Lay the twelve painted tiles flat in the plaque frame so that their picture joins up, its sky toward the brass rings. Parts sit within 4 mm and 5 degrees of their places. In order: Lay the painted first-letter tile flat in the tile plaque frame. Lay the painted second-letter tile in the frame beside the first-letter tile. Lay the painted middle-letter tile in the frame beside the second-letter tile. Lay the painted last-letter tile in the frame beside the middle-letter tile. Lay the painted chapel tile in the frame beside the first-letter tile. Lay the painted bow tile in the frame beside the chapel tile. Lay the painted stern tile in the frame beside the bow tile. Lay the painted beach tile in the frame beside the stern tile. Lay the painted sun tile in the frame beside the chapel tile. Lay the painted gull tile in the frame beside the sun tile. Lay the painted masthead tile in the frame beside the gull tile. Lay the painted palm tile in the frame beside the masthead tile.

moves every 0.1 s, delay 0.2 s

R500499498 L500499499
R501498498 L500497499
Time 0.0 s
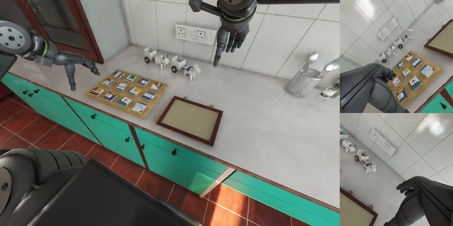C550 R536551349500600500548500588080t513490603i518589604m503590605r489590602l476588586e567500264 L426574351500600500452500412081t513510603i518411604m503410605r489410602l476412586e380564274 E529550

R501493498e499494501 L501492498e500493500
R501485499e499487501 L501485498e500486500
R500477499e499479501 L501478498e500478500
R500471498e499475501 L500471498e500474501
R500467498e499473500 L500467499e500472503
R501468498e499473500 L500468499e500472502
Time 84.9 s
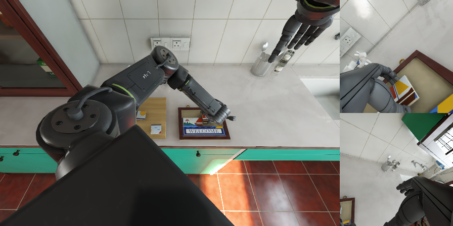C555 R568549334500600500572500570080t513490603i518589604m503590605r489590602l476588586e572498244 L550658354500600501501501400052t513493605i520429605m505428606r491466551l482467546e490571345 E546555

hold
L499500499
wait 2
Lt499495500i499503500m501502499
Lt499496500m500501500
L499500498t500499500i500501500
Lt500501500i501500500m500499500
Lt500502500i500499500m500499500
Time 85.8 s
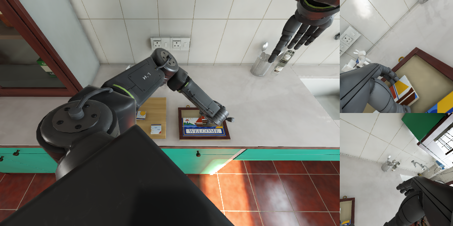C555 R568550334500600500572500570080t513490603i518589604m503590605r489590602l476588586e572498244 L549660354500600501501501400053t513494604i520429605m505428605r491466551l482467546e490571345 E546555

L499499498499500500500t500502500i500498500m500498500
L499498499495501500500t500503500i500497500m500497500
L499496500490502500500t500503500m500497500
L499495499488503500500m500497500
L499495498488503500500t500501500m500497500
L499496493i500499500m500499500r500500501l500500501e497495502
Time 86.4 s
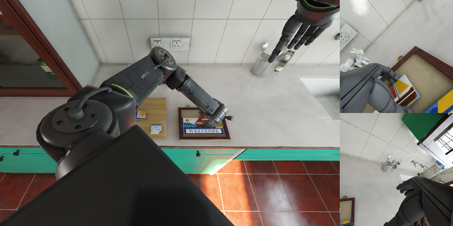C555 R568549334500600500572500570080t513490603i518589604m503590605r489590602l476588586e572498244 L549659354500600491499491400060t513497605i520425605m506424605r491466551l482467546e488570347 E546555

L499497489r500500502e499495501
L499498486499501500500
L500499486m500501500
L500499488
L499500491
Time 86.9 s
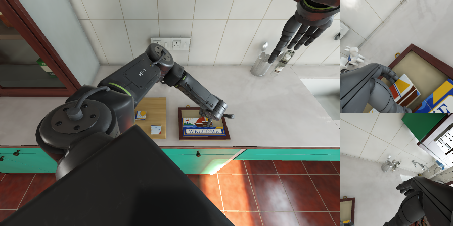C555 R568550334500600500572500570080t513490603i518589604m503590605r489590602l476588586e572498244 L549658349500599485496485401061t513498604i520424605m506424605r491466553l482467547e487569347 E546555

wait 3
L500499498
hold
hold
L500499497m499500500
hold
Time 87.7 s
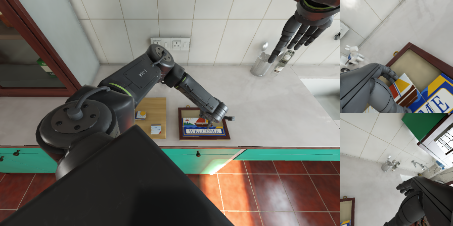C555 R568550334500600500572500570080t513490603i518589604m503590605r489590602l476588586e572498244 L548658348500599485497485401061t513498604i520424605m506424605r491466553l482467547e487569347 E546555

hold
Lm500501500
Li500502500
Li500503501m500502501
L499499499
L499499502
L499498505i499503500m500503500
L500493506i499503500
L499487504i500501499m500500499
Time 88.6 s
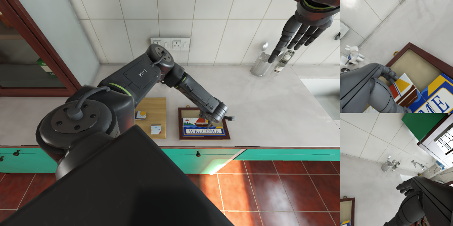C555 R568550334500600500572500570080t513490603i518589604m503590605r489590602l476588586e572498244 L548658349499599485496485401060t513498604i520425606m505425606r491466553l482467547e487569347 E546555

L496485502501503500500i500499500r500500501l500500501
L489486501501507500500r500500502
L474488502500516500500l500500501
L458490503497525500500l501500501e451482511
L439491505495534501500e425482509
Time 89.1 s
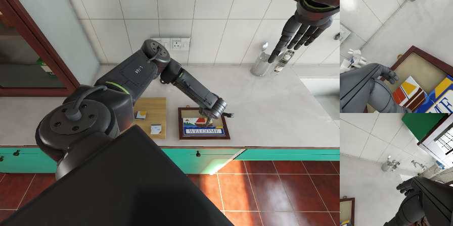C555 R568550334500600500572500570080t513490603i518589604m503590605r489590602l476588586e572498244 L543653351498599486485486402060t513498604i519425606m505425605r491466555l482467548e481565349 E546555

L427493505494540502500e410486501
L420494505494541503500l500500501e402491491
L420496505495540503500e405495480
L425497505497536503500
L431498505499531502500
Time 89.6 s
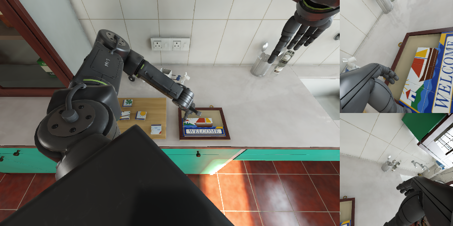C555 R568550334500600500572500570080t513490603i518589604m503590605r489590602l476588586e572498244 L515651353487598482440478423060t513498604i519425606m505425605r491466555l482467550e445560349 E546555

L438499504500526501500
L445500504500522500500
L449500503501519499500
L452500503501517498500
L453501503501516498500
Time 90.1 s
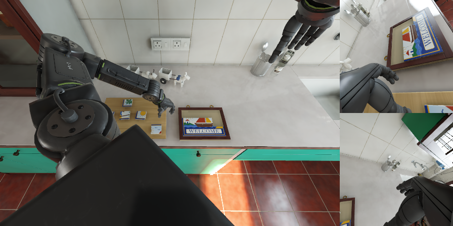C555 R569550334500600500572500570080t513490603i518589604m503590605r489590602l476588586e573498244 L489650355480597488415477452060t513498604i519425606m505425605r491466555l482467550e419557336 E546555

L454501503502515498500
L454501503502514497500
L453501503502513496500
L451502503502513495500
L448503503502512494500
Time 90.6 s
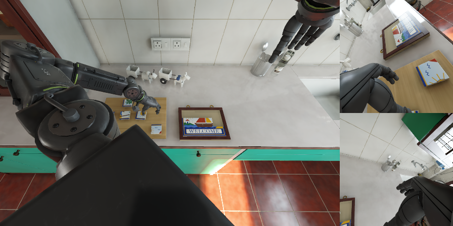C555 R569550334500600500572500570080t513490603i518589604m503590605r489590602l476588586e573498244 L467651357484598495405483472060t513498604i519425606m505425605r491466555l482467550e407555325 E546555

L445504504502512493500
L442504504502511491500
L443506503502511490500
L448508502501509490500e488532470
L461510501501507492500
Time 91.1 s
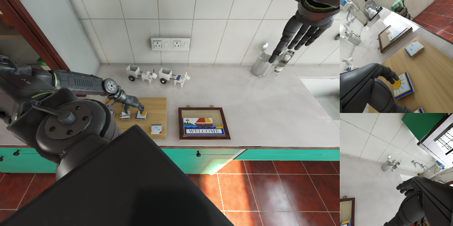C555 R569550334500600500572500570080t513490603i518589604m503590605r489590602l476588586e573498244 L445653360493600499401493486060t513498604i519425606m505425605r491466555l482467550e398558311 E546555

L475510501501504495500
L488506500
L495502499500501499500
hold
L499499498500500500500
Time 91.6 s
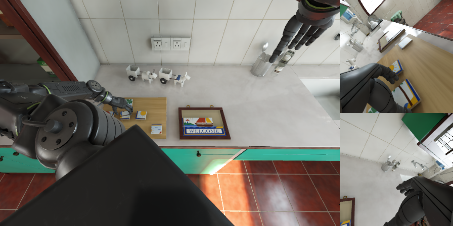C555 R569550334500600500572500570080t513490603i518589604m503590605r489590602l476588586e573498244 L435657360501600500400501493060t513498604i519425606m505425605r491466555l482467550e397567306 E546555

L500499499
hold
L500501500e501505499
L501506501501499501500e502515497
L501508502e503530488
L501510501501499500500e506546477
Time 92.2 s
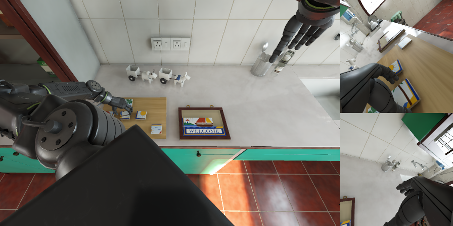C555 R569550334500600500572500570080t513490603i518589604m503590605r489590602l476588586e573498244 L435657361501600500400501493060t513498604i519425606m505425605r491466555l482467550e397568305 E546555

L501508500500499500500e508547476
L501506498e507533484
hold
hold
hold
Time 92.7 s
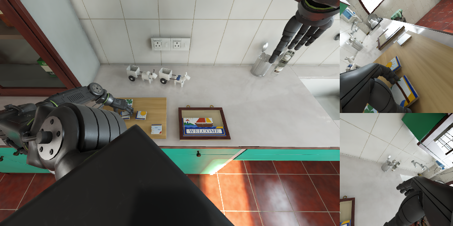C555 R569550334500600500572500570080t513490603i518589604m503590605r489590602l476588586e573498244 L435661361501600500400501491060t513498604i519425606m505425605r491466555l482467550e399583298 E546555

hold
Lt500497500i500502500m500503500
Lt500495500i500504500m500505500
Lt500495500
Lt500495500i501504500m500504500
Lt500499500i501500500m500501500
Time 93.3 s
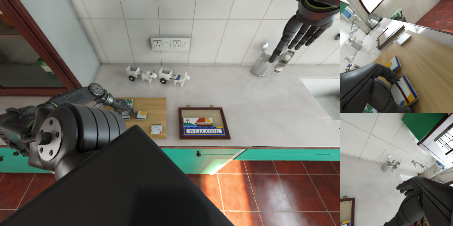C555 R569549334500600500572500570080t513490603i518589604m503590605r489590602l476588586e573498244 L435661361501600500400501491053t513494604i520429606m505429605r491466555l482467550e399583298 E546555

Lt500495500i500501500m500502500r500500499l501500499
Lr500500498l500500498
L500496499
L501492499i500502500m500503500r500500498l500500498
L505489499500500501500r500500498
L512488498500499502500
L527488497500497504500
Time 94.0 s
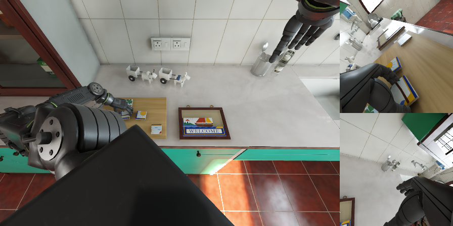C555 R569550334500600500572500570080t513490603i518589604m503590605r489590602l476588586e573498244 L436659361500600500400500491052t513493604i520428606m505429606r491466553l482467547e399582297 E546555

L544488497499494506500
L559488496499492508500
L566488497499490509500e510453553
L565491496499489508500e521443567
L562494494499489506500e531447569
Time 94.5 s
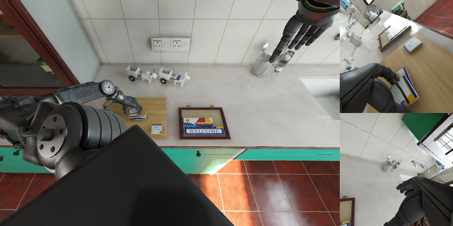C555 R569550334500600500572500570080t513490603i518589604m503590605r489590602l476588586e573498244 L453654361490600499402490482052t513493604i520428606m505429606r492466552l482467547e399572306 E546555

L559496493499489504500e535466557
L555496493499489502500e535482545
L552496494499488502500
L550496495499487502500
Re500502502 L551496496499485502500e537501531
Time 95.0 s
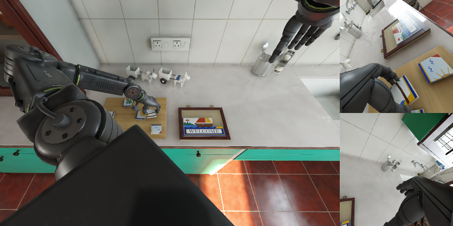C555 R569550334500600500572500570080t513490603i518589604m503590605r489590602l476588586e573498244 L477653359483598495407482467052t513493604i520428606m505429606r492466552l482467547e412557330 E546555

L555497496499483501500e540506529
L562498495499480500500
L569497495500477499500
L576497495501473498500
L581497494503469497500
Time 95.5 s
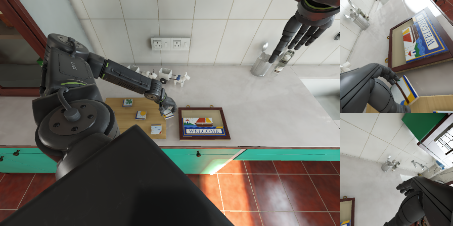C555 R569550334500600500572500570080t513490603i518589604m503590605r489590602l476588586e573498244 L505652357483598488421479442052t513493604i520428606m505429606r492466552l482467547e430559343 E546555

L584498494505466496500
L585499493506463495500e586525511
L585501493508461495500e593522503
L583502493510459495500e599523492
L575504493511461497500e597519482
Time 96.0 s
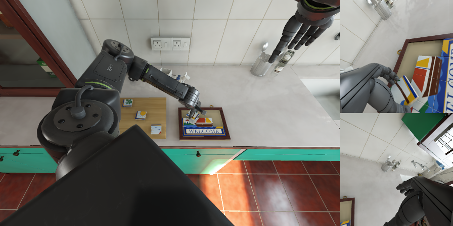C555 R568550334500600500572500570080t513490603i518589604m503590605r489590602l476588586e572498244 L537652356493599488454486412052t513493604i520428606m505429606r492466552l482467547e463569350 E546555

L564505493510466498500e590511475
L546506495508475498500e570504476
L529506497506484499500e546500481
L513504499
L504501500502496500500
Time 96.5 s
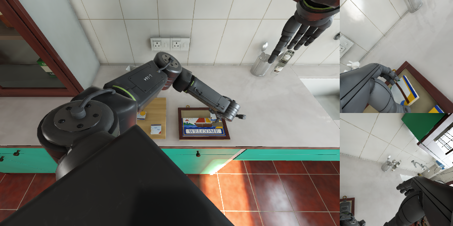C555 R568550334500600500572500570080t513490603i518589604m503590605r489590602l476588586e571498244 L562655354500600499497499400052t513493604i520428606m505429606r492466552l482467547e496573342 E546555

hold
hold
hold
hold
hold
hold
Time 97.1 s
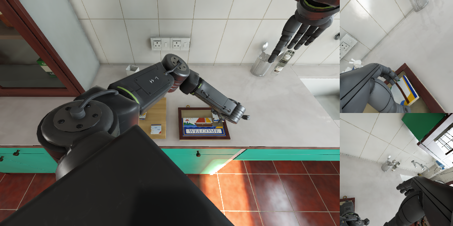C555 R568550334500600500572500570080t513490603i518589604m503590605r489590602l476588586e572498244 L564656354500600501501501400052t513493604i520428606m505429606r492466552l482467547e499574341 E546555

L499499500
hold
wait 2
L500504498
L500508497500500499500e505501497
L499509497e506499497
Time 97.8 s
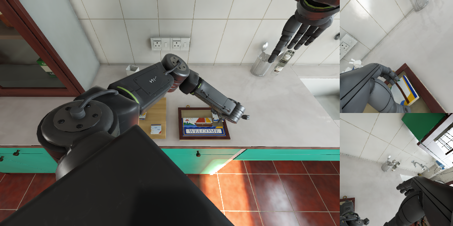C555 R568550334500600500572500570080t513490603i518589604m503590605r489590602l476588586e572498244 L564656354499600501501501400052t513493604i520428606m505429606r492466552l482467547e499574341 E546555

L497505498e505496499
L497503499
L498502499t499495500m500503499r500499499l500500499
L498503499
L499503498
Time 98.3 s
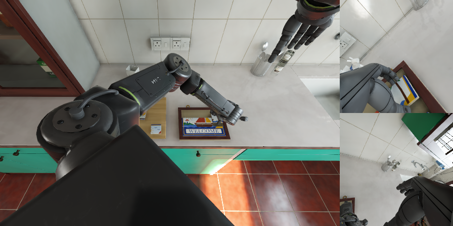C555 R568549334500600500572500570080t513490603i518589604m503590605r489590602l476588586e572498244 L563659354500600501501501400052t513493604i520428606m505429605r492466551l482467546e500573341 E546555

hold
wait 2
Lt500497500m500502500
L499499498t500499500i500501500m500501500
Lt500501500i500499500m500499500
L499499498500501500500t500501500i500498500m500499500
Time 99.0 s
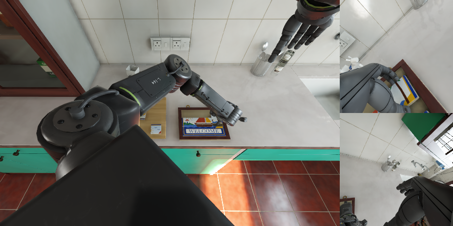C555 R568549334500600500572500570080t513490603i518589604m503590605r489590602l476588586e572498244 L563660354500600501501501400053t513494604i520428606m505428605r492465551l482467546e500574340 E546555

L499497500495501500500t500502500i500497500m500498500
L499496500490502500500t500503500i500497500m500497500
L499495500488503500500i500498500
L499495497489504500500r500500502l500500501
L499496493492503500500r500501503l501501502
L499497489r500501504
